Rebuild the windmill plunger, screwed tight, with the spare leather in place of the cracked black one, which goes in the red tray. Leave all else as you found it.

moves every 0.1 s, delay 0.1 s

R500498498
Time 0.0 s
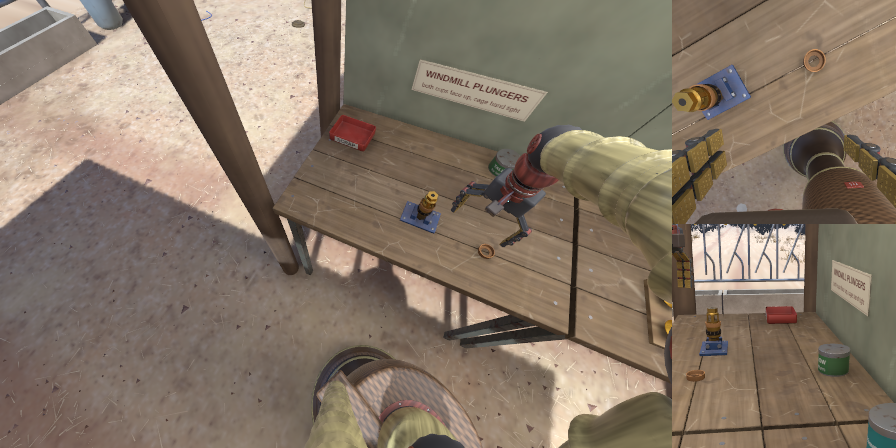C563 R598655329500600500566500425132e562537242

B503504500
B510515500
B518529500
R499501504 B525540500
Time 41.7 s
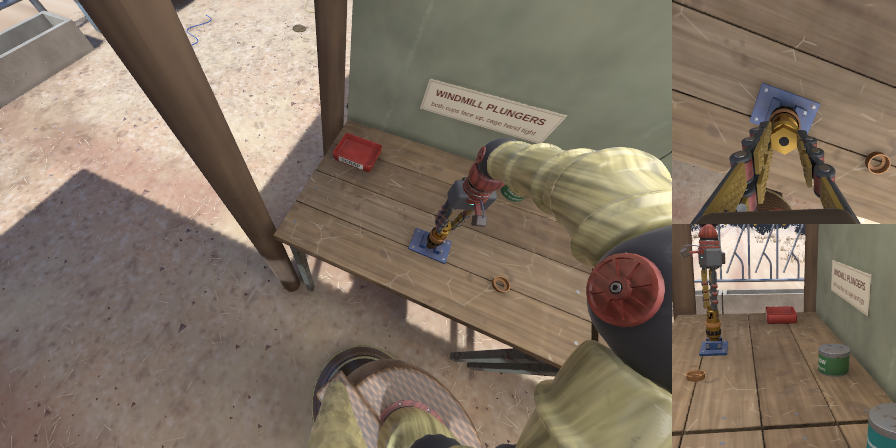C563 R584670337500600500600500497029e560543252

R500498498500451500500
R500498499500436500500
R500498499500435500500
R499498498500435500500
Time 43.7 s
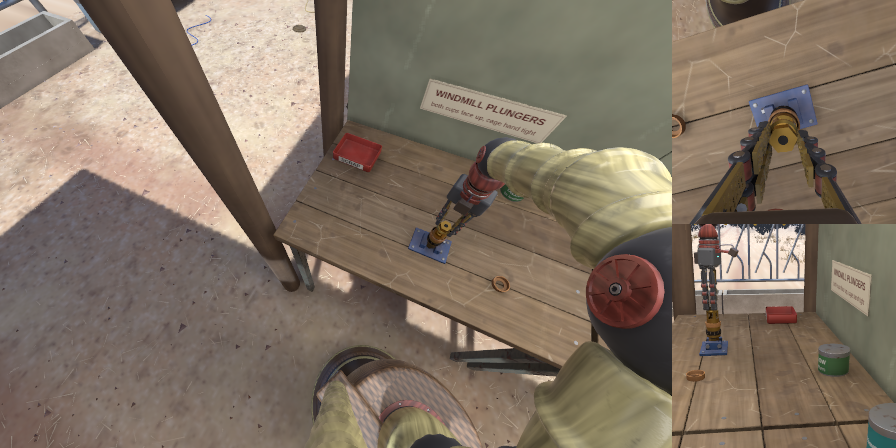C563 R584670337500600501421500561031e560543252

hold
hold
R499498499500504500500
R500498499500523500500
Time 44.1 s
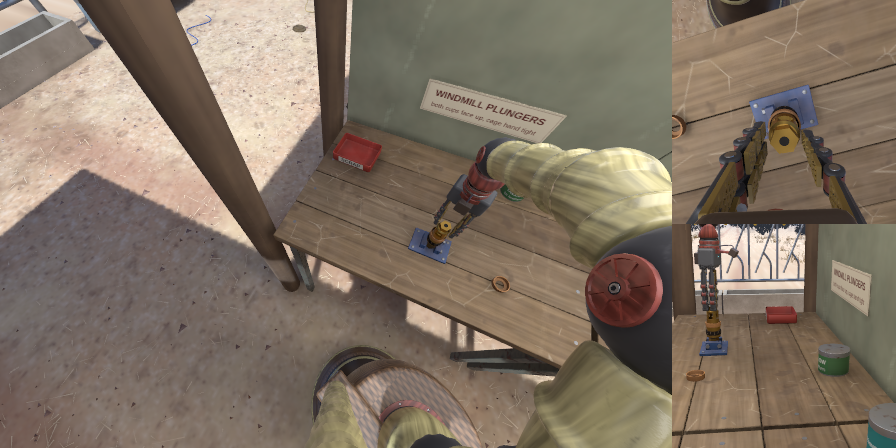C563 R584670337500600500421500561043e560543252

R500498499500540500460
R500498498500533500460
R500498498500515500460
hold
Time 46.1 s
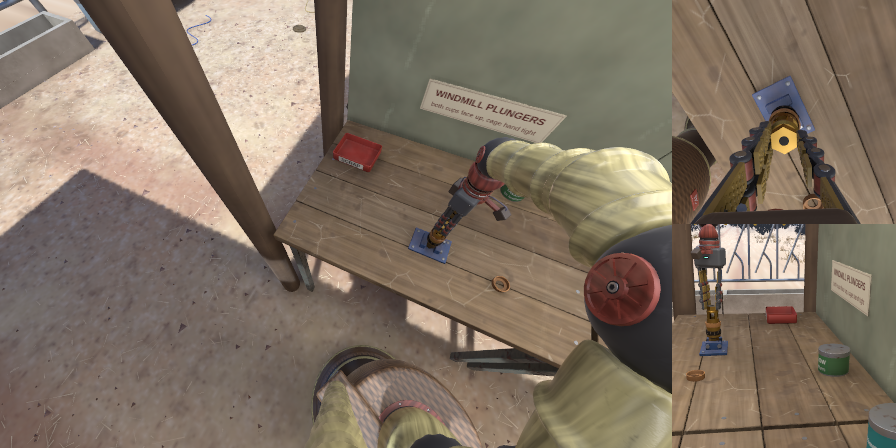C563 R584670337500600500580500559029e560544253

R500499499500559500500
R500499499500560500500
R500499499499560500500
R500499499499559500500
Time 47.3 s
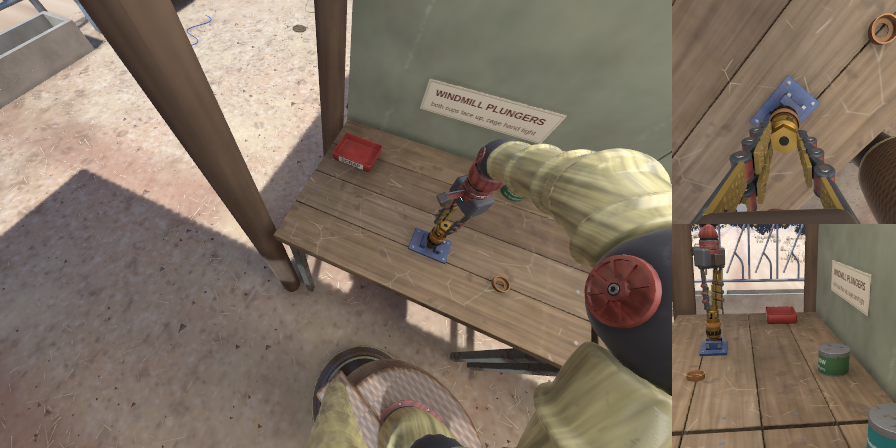C563 R584670337500600501532501405029e560544252

R500497498500451500500
R500497499500438500500
R500496499500438500500
R500496499500438500500
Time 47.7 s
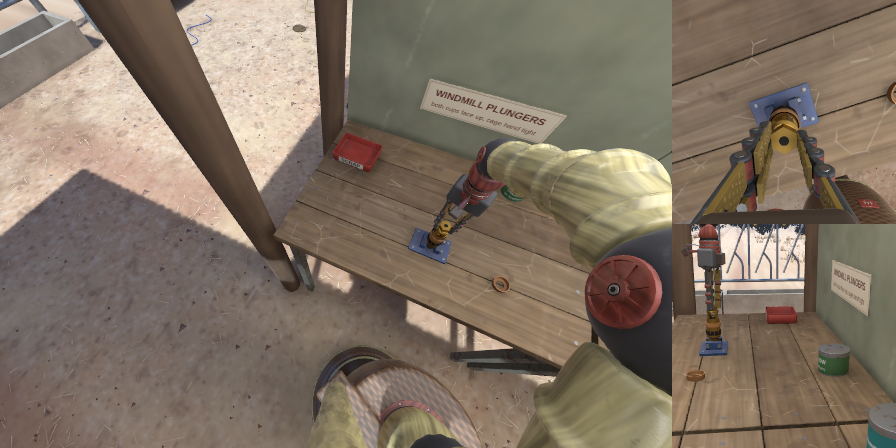C563 R584670337500600500583500444029e560543252

R500495499500437500500
R500495499500437500500
R500494499500437500500
R500494499500437500500
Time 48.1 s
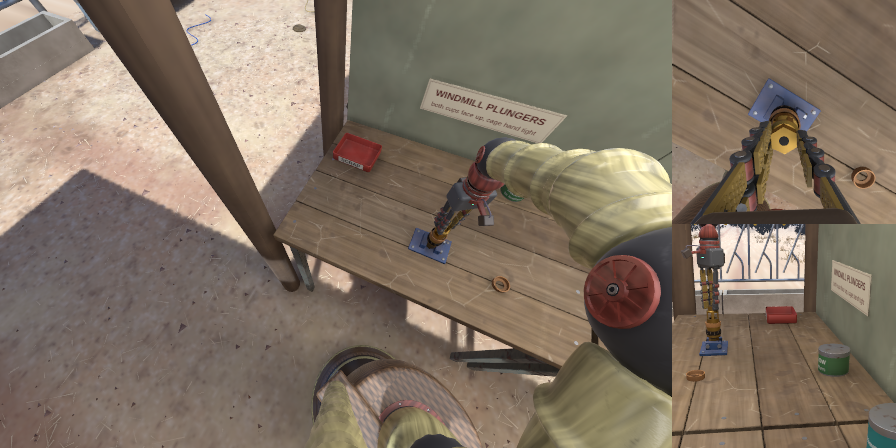C563 R584670337500600500596500528029e560544252

R500493499500437501500
R500493499500438501500
R500492499500438501500
R500492499501437501500
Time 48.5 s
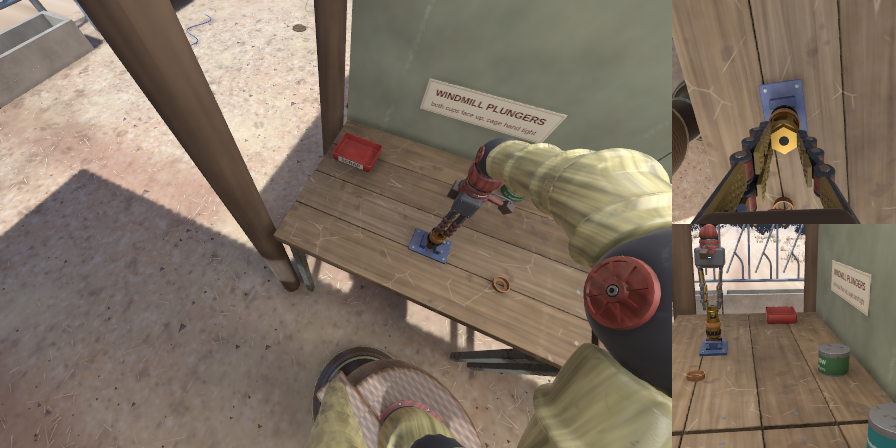C563 R584670337501600500540500591029e560543252

R500491499500437501500
R500491498500438501500
R500491498500442501500
R499496497500462501500
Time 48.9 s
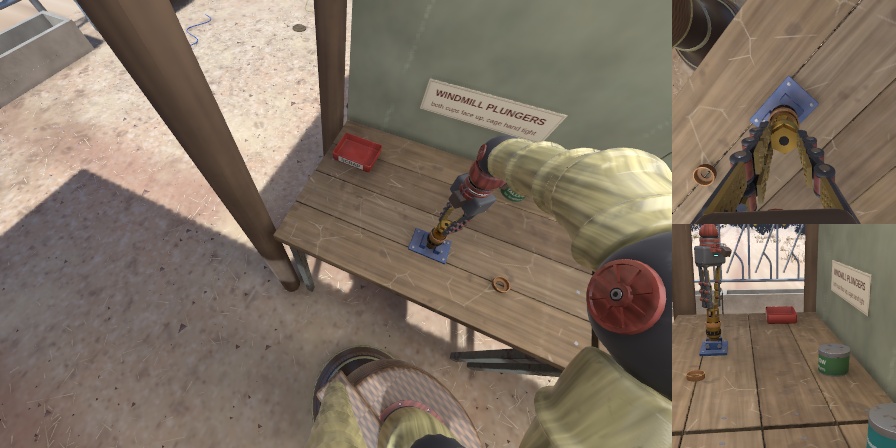C563 R584668337500600500456500590029e560543251

R500499498500484500500
R500498499
hold
hold
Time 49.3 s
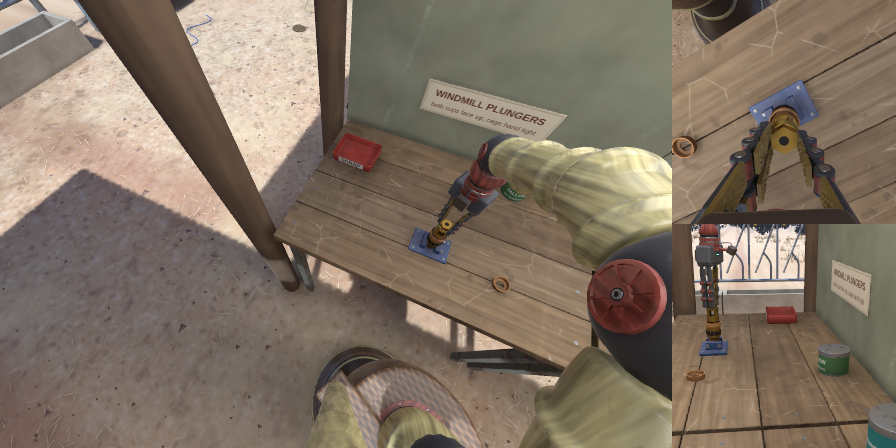C563 R584668337500600500436500577029e560543251

hold
R500488498
R501479498500502500500
R508474496500514500500
R516478491500528500500
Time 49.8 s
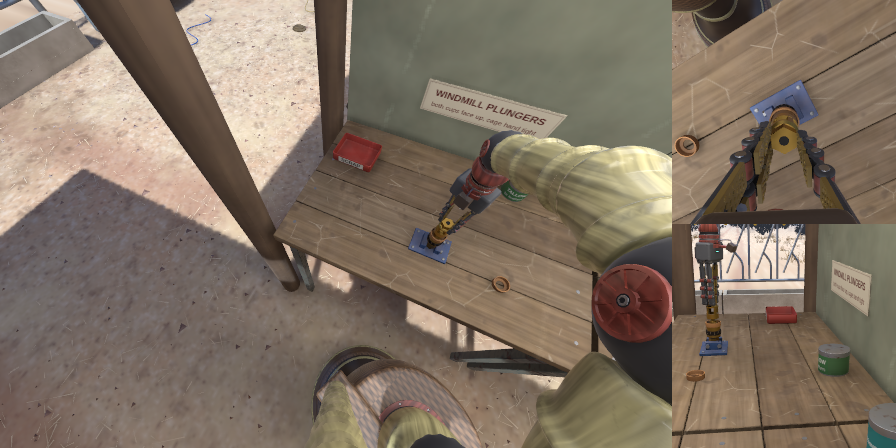C563 R584665337500600500437500577029e559542249

R525485488500540500500
R530492486500548500500
R531498485500551500500
R530501486500552499500
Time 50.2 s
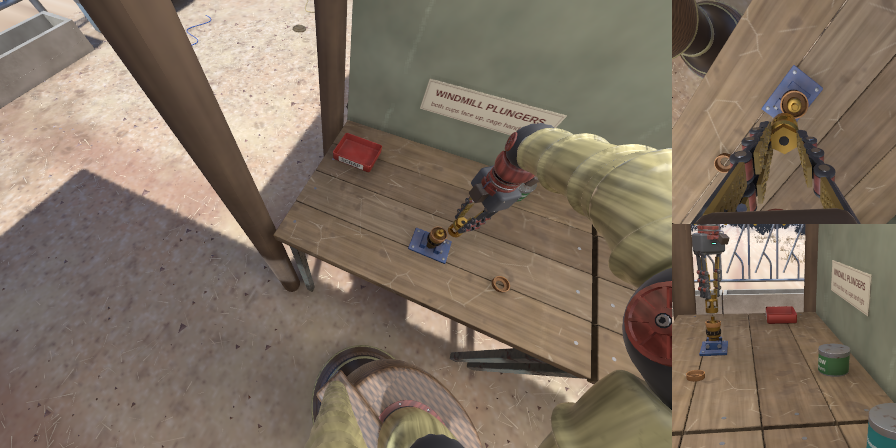C563 R593659334500600500483500598029e562540246

R528505486499552499500
R525512487499552499500
R520525490500550500500
R514538492500545500500
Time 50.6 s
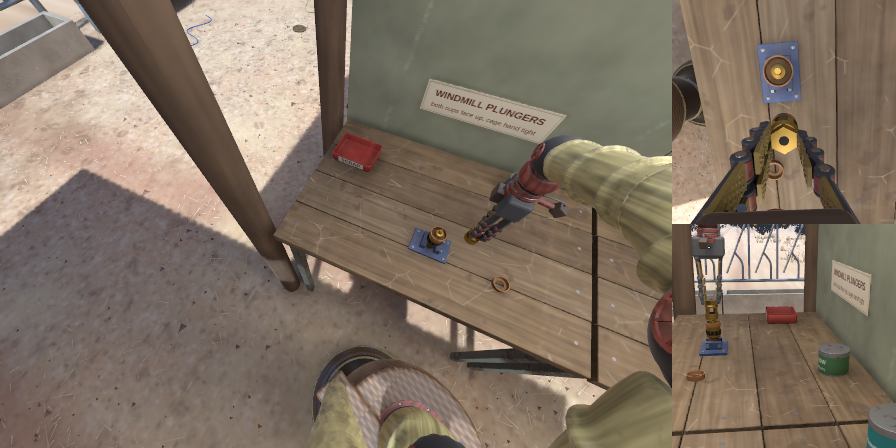C563 R605662329500600500553500585029e566541246

R507547495500528500500
R502549497500511499500
R499544498500502499500
R499536498
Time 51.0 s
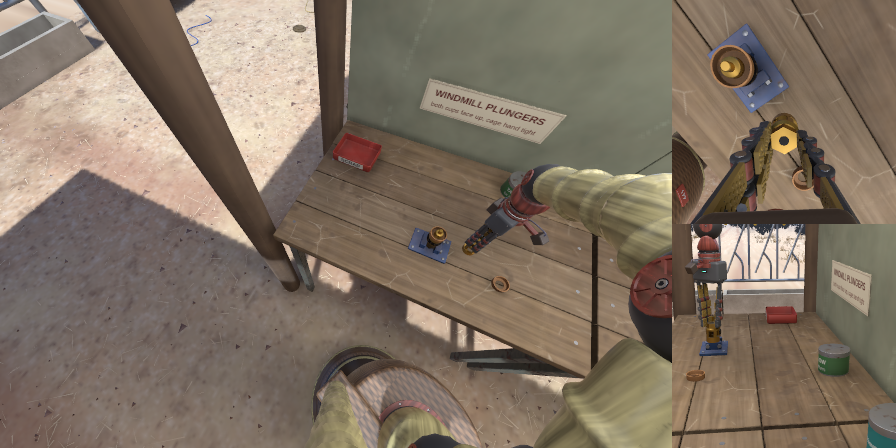C563 R609680327500600500583500555029e571547253

R499525498
R500517498500499500533
R500507498
hold
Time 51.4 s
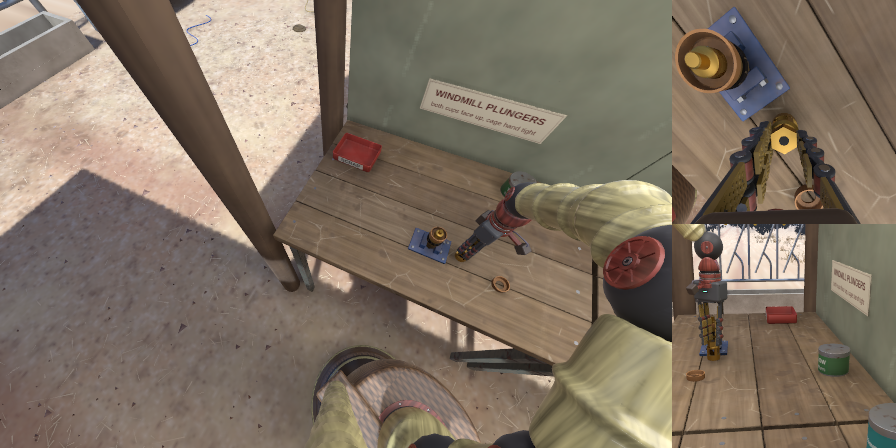C563 R609693327500600500583500555029e574552258

R499498499501500500500
Re504501507
hold
hold
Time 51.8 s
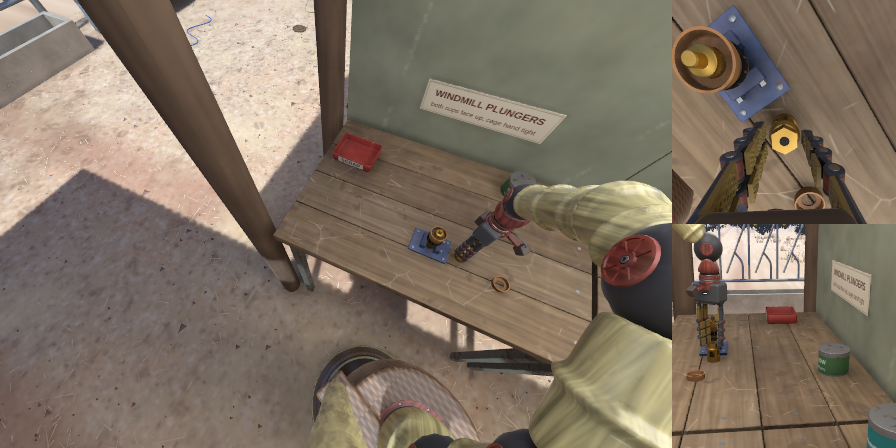C563 R609694327500600500583500555047e574553259

hold
R500498498
hold
hold
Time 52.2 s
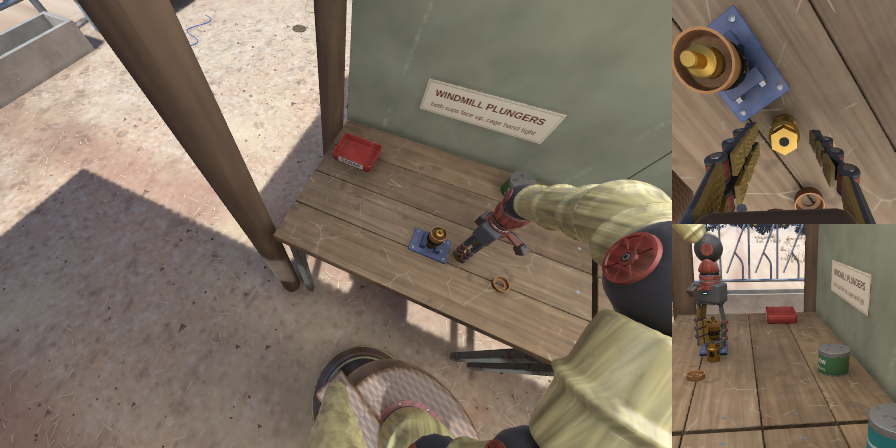C563 R609694327500600500583500555062e574552259

hold
R500489499
R500478499500501500500
R499462500500505500500
R496454500500512500500
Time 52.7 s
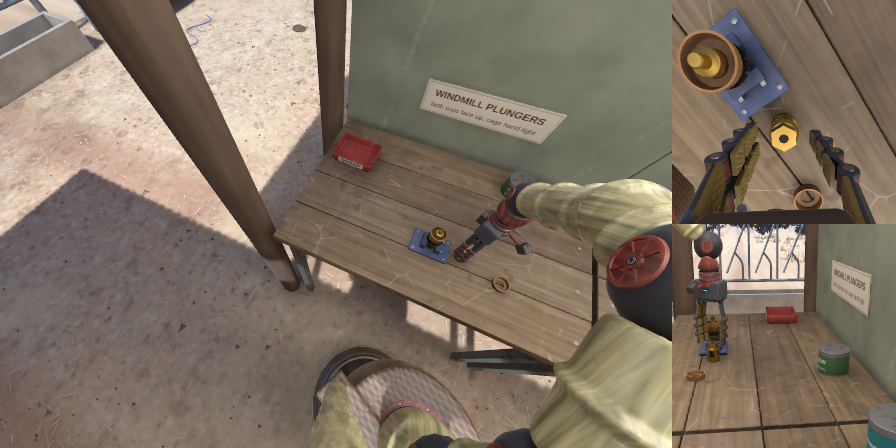C563 R608689327500600500584500555062e572549255

R487455504500526500500
R478465508499539500500
R470480512499546500500
R467490514499548500500
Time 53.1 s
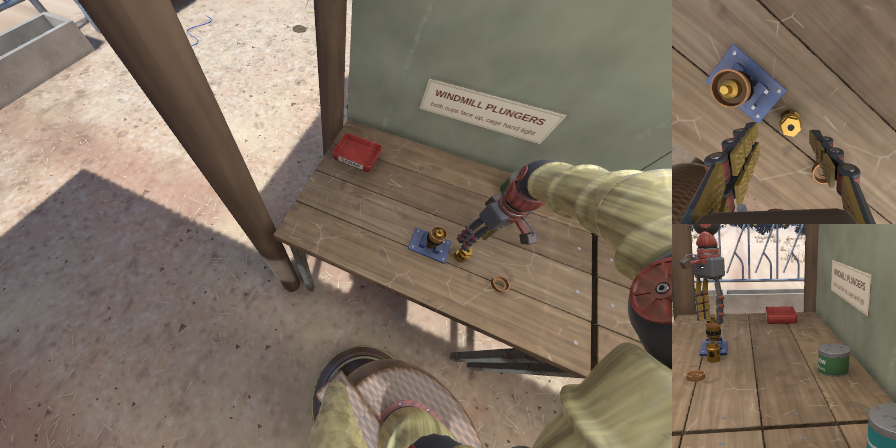C563 R604674330500600500597500525062e568544251

R465497514500548500500
R465498513500545500500
R470504510501537501500
R477511507501528501500
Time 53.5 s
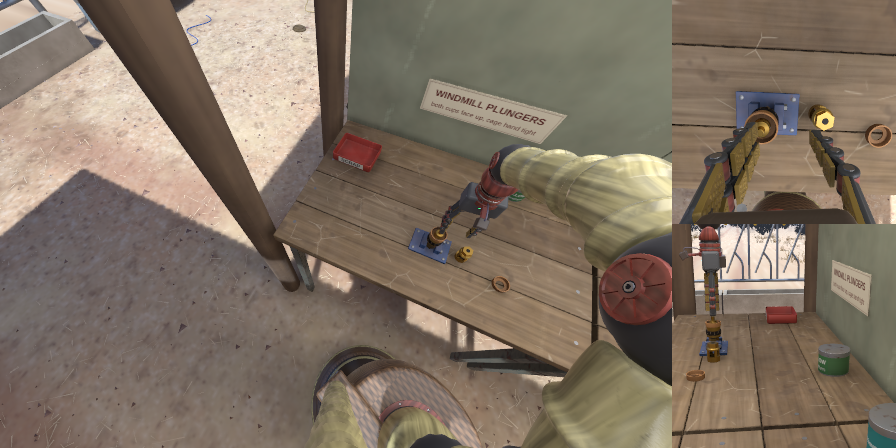C563 R590672335501600499592499460062e562544252

R488521502500517501500
R496526500
R500523499
R500515499501500500482
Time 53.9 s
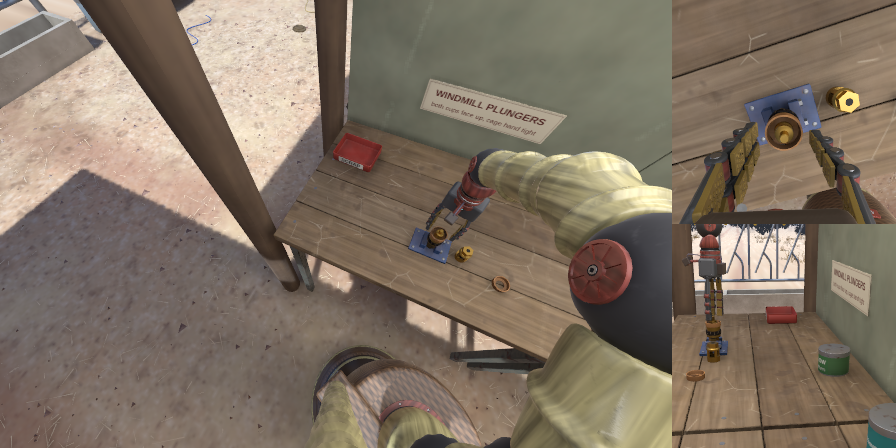C563 R584680337500600499578499437062e562547257

R500506498
hold
hold
hold
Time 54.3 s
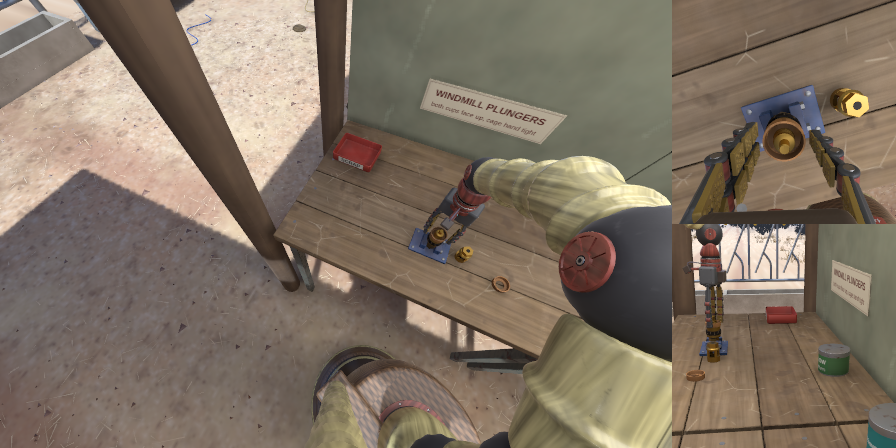C563 R584684337500600500578500437062e562548259

hold
hold
hold
hold
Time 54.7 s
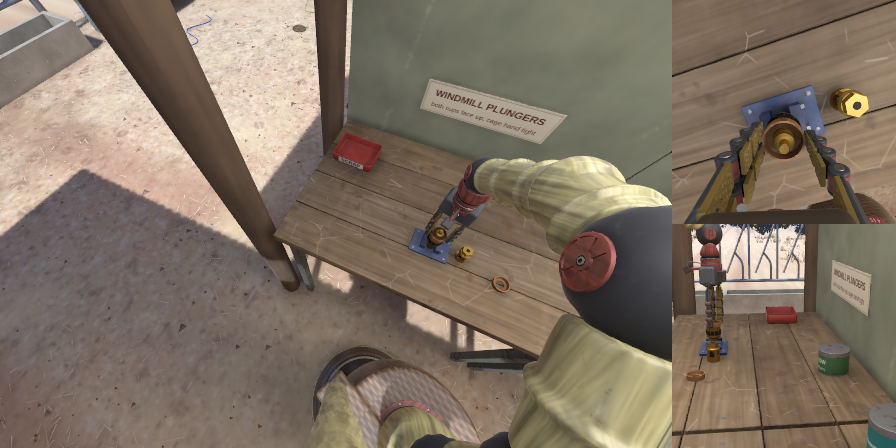C563 R584684337500600500578500437049e562549259

R499498498500500500495
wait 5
R500489499
R500478499
R499469499500497500500
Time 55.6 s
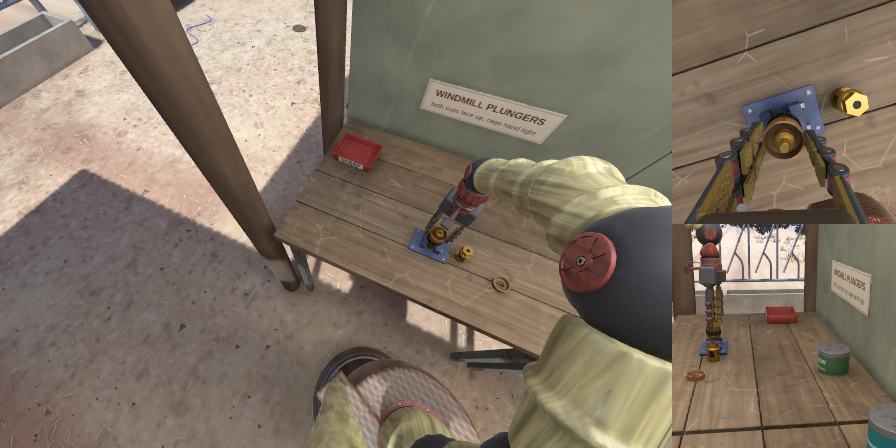C563 R584683337500600500578500437049e562548258

R496468500500493500500
R485475506500483500500
R472485511500473500500
R461494515500461500500
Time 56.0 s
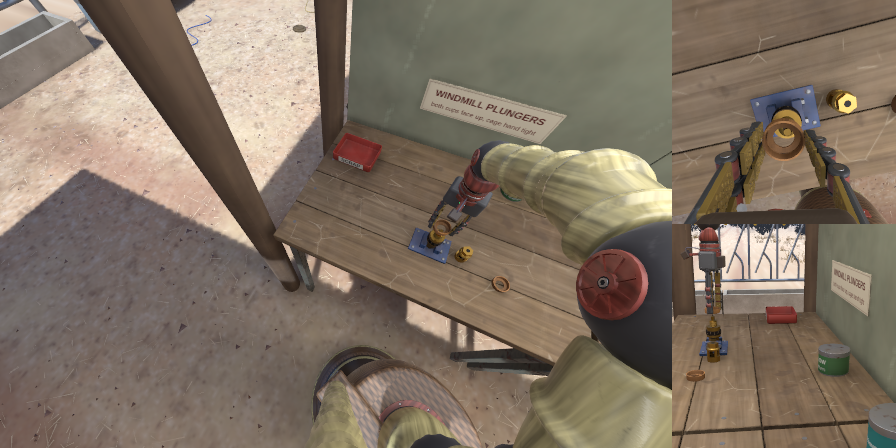C563 R580671339500600500587500451049e558544255

R457498518500453501500
R457503517500449501500
R459511516500449501500
R468526512501454501500
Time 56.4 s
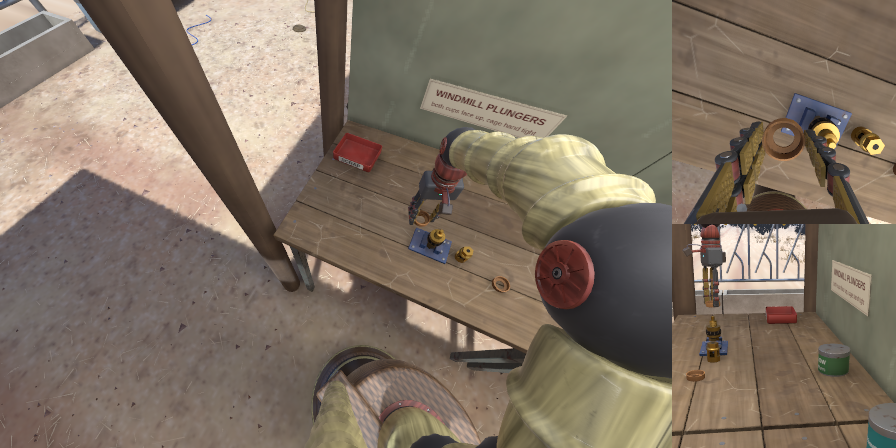C563 R565671345501600499600499505049e554546257

R478541507501462501500
R490551502501477501500
R497552500
R501546498
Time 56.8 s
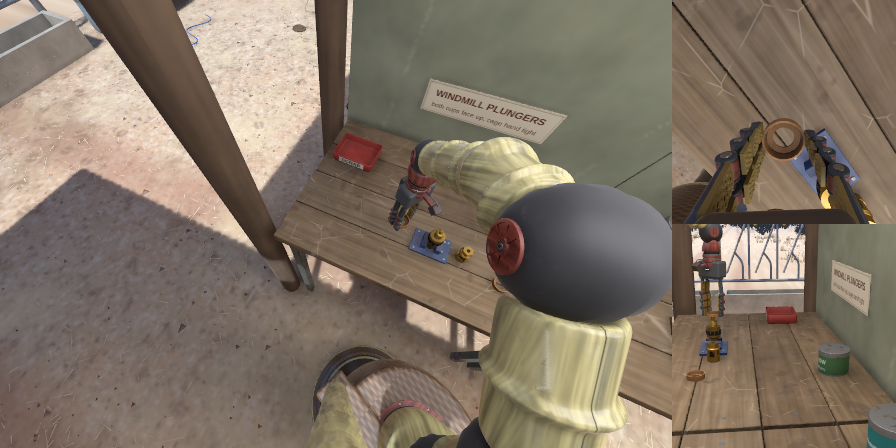C563 R555686349500600499584500555049e551552267

R501537498
R501526498
R500517497501500500513
R500508498
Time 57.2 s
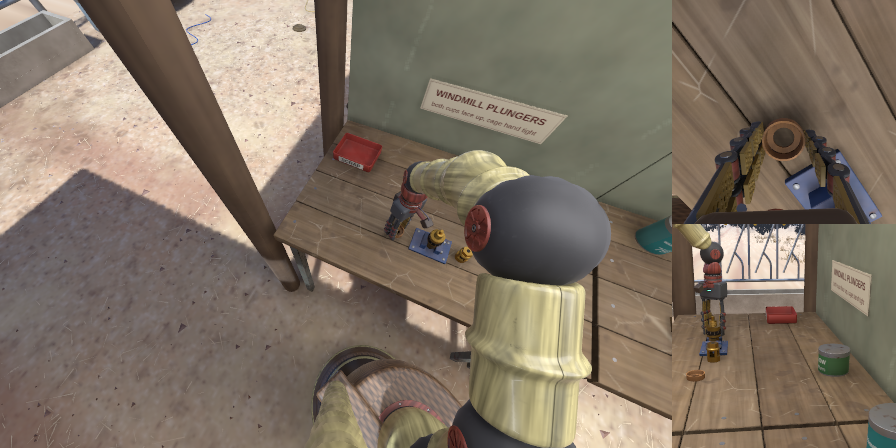C563 R555703349500600500583500556049e551560274

hold
hold
hold
hold
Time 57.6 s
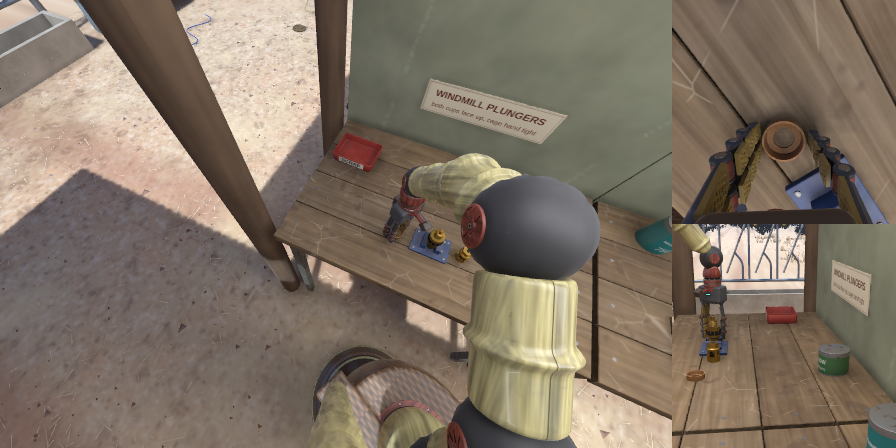C563 R555706349500600500583500556062e551561275

hold
hold
R500487498
R501474498
R501457499500500500500
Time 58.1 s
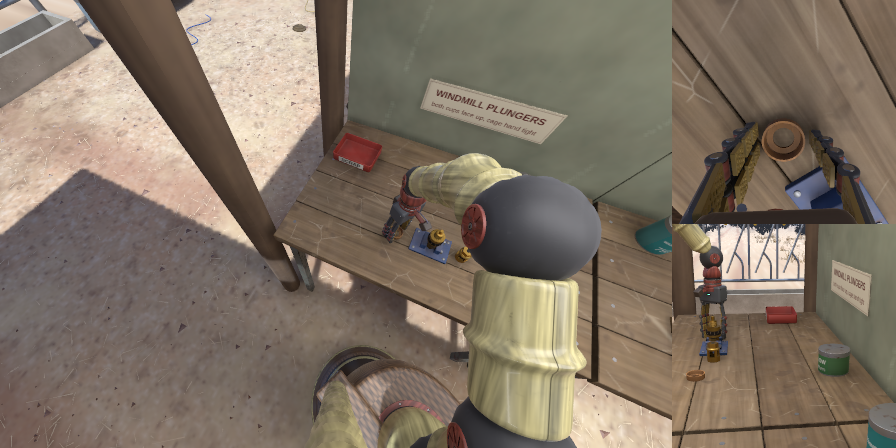C563 R555704349500600500583500556062e551560274

R501447498499501500500
R502441498500508500500
R506443496500518500500
R518455491499531500500
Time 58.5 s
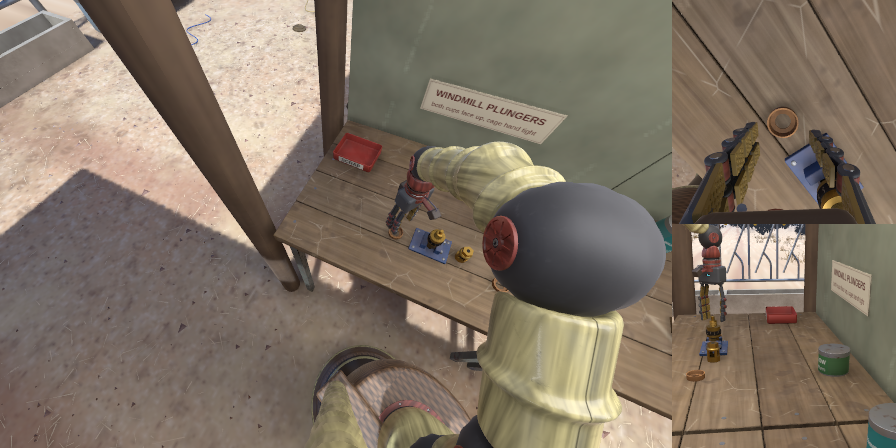C563 R556685349500600500585500553062e551551265

R531470486499542500500
R540486482499549500500
R542493481500551500500
R541497481500548499500
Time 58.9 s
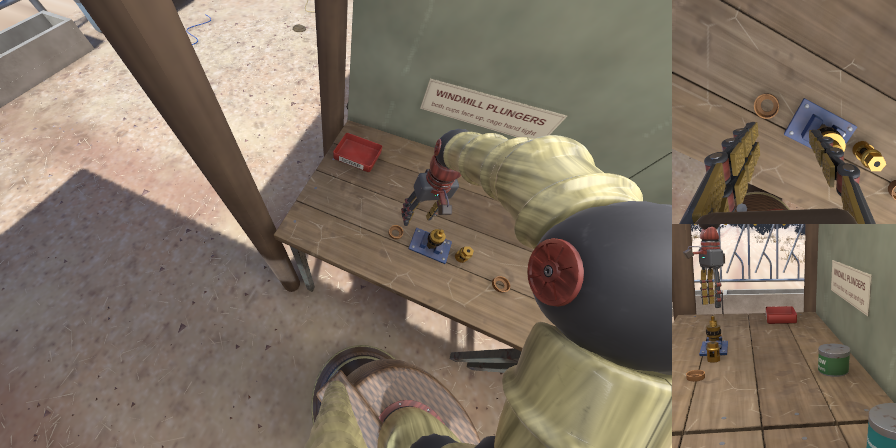C563 R567672345500600500600500502062e555546257

R538500482499543499500
R529509485499533499500
R519519490500522499500
R508527494500511499500
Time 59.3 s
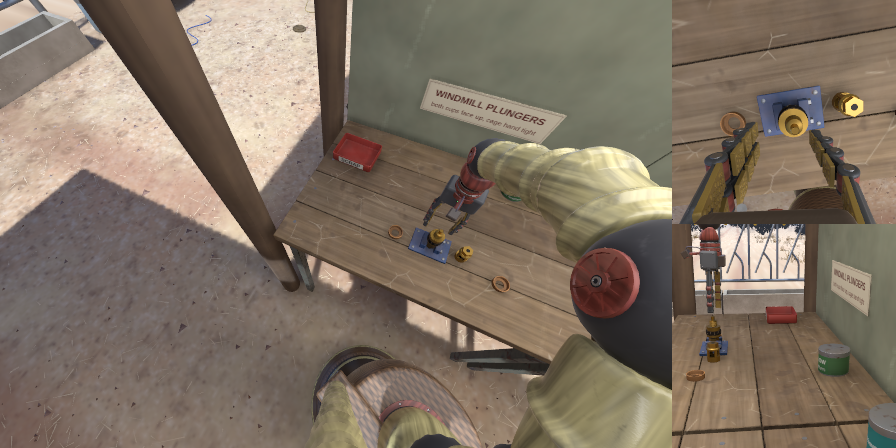C563 R582673339500600500583500445062e560545255

R502530497
R500525498500500500500
R500518498500499500460
R500508498500499500460
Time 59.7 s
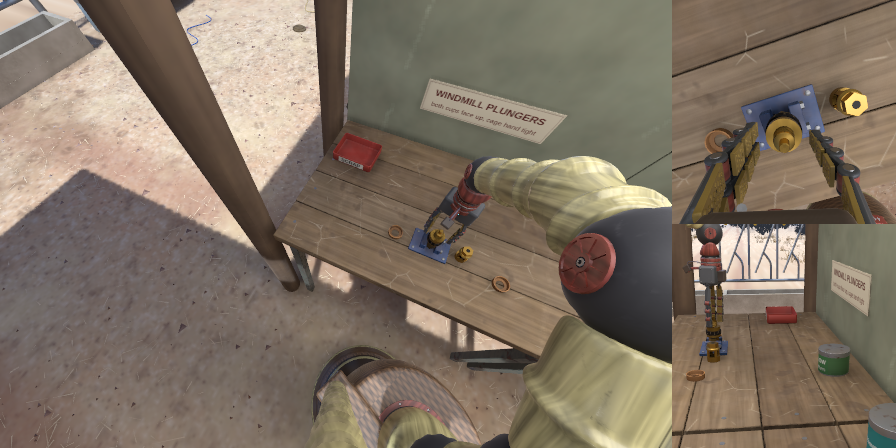C563 R584685337500600500577500437062e562549259

R500501498501500500460
hold
hold
R500498499500500500460
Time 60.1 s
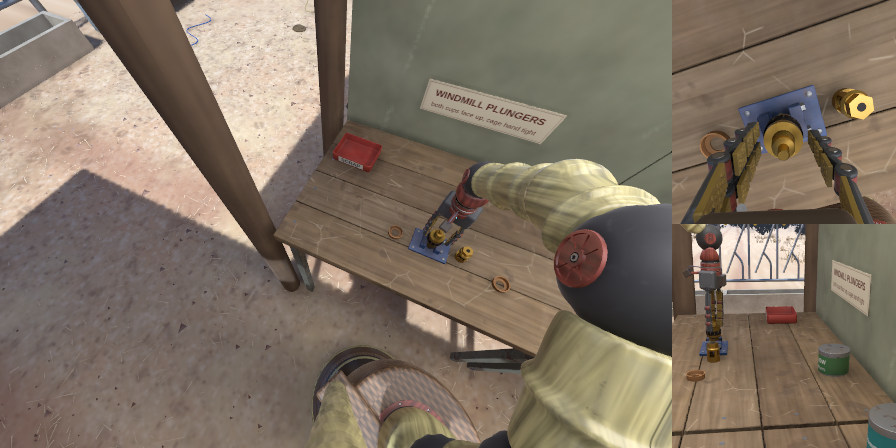C563 R584687337500600500578500437056e562550260

R500499499500500500460
R500499499500500500490
R500499499500500500490
R500499499500500500490
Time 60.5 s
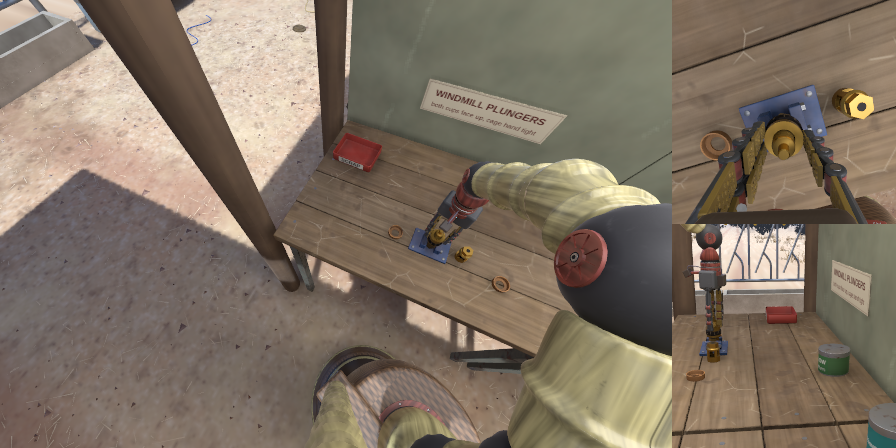C563 R584687337500600500578500437045e563550260

hold
hold
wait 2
R500488498
R500477499
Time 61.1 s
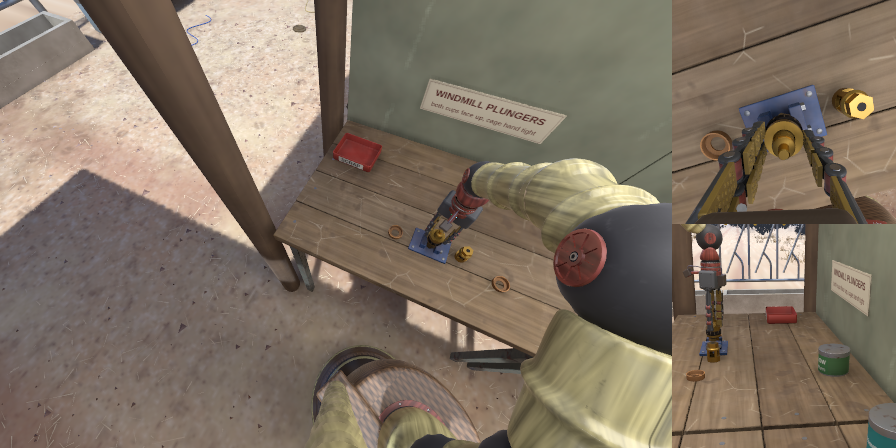C563 R584687337500600500577500437044e563550260

R500465499
R500462498
R500464498
R500472499
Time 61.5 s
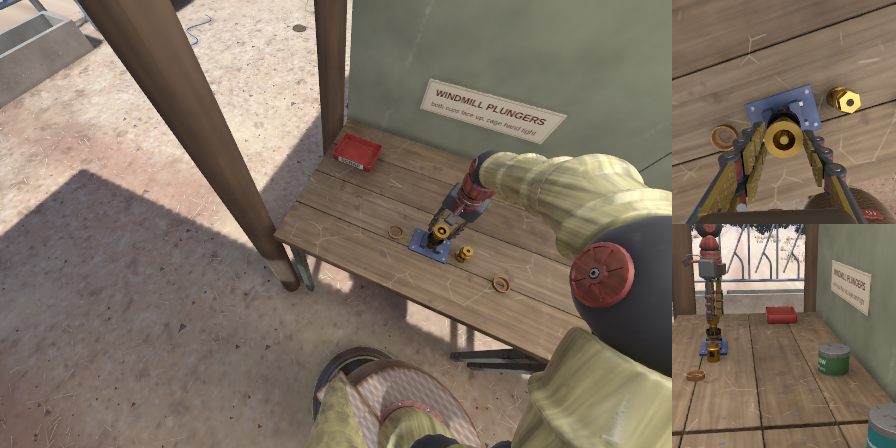C563 R584677337500600500577500437044e561546255

R500484500
R500493499
hold
hold
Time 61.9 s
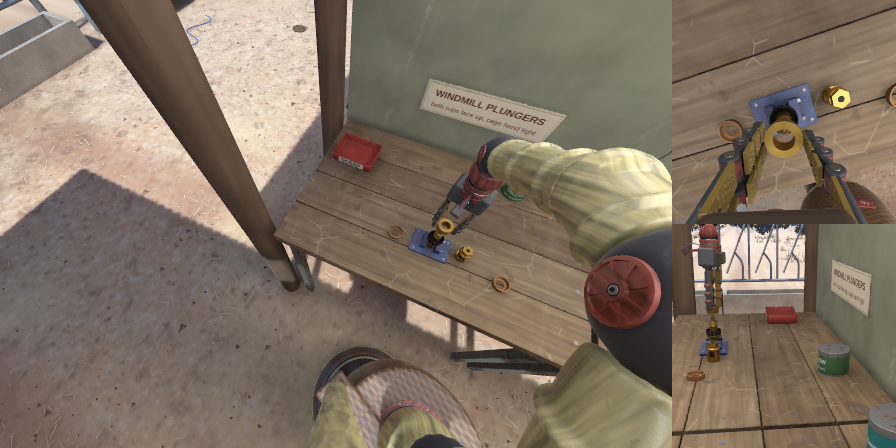C563 R584670337500600500577500437044e560544252

hold
R509498491
R521498484
R537497474
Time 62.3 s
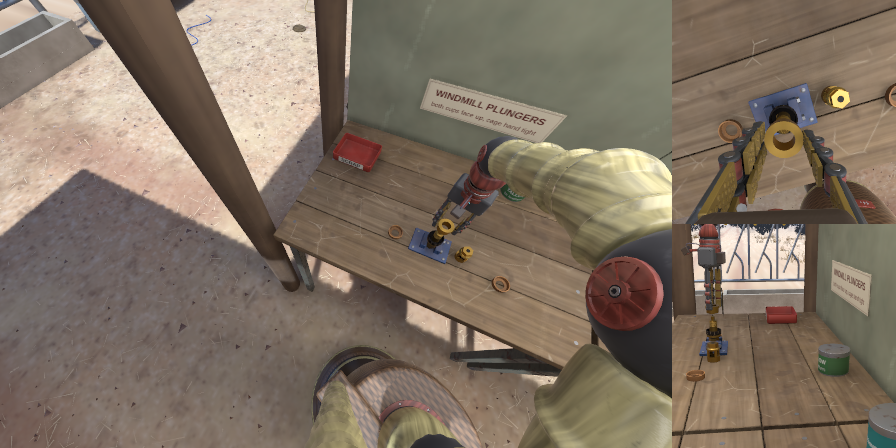C563 R585670336500600500578500437044e561543251

R548497466
R555498461500501499500
R556498460
R556498461
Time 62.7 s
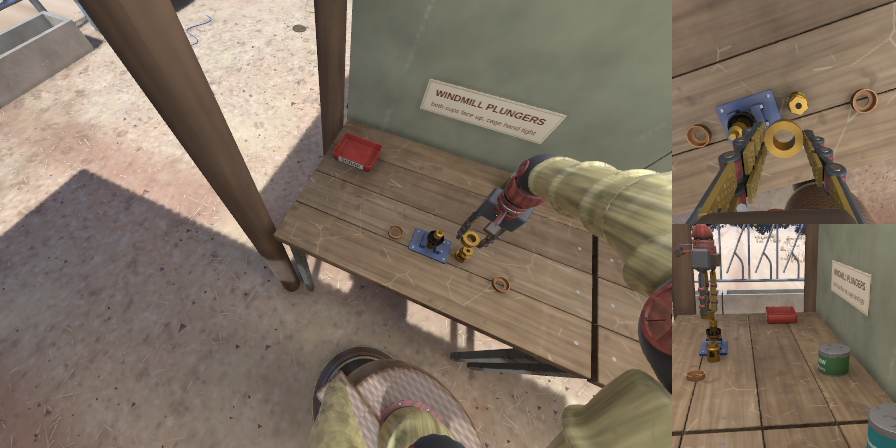C563 R603669325499600501577501436044e566542245

R556500462499501499500
R551510464
R544522469
R530531478
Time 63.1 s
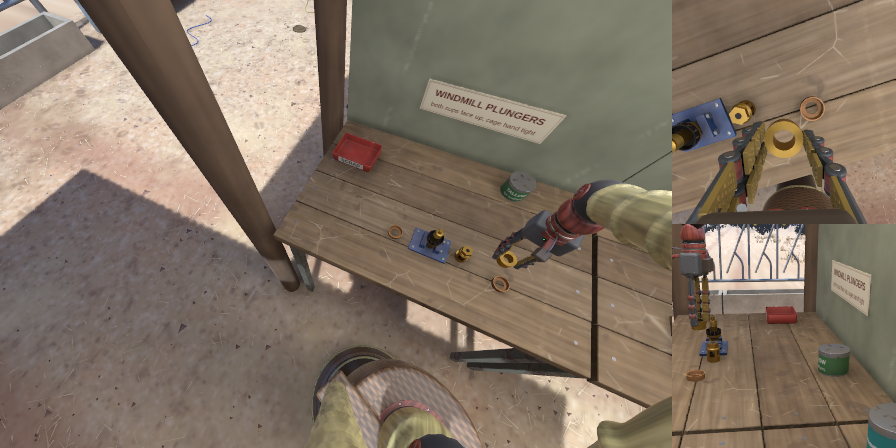C563 R626671311499600500576501435044e574542241

R517533487500500499500
R506528494
R502519497
R500508498
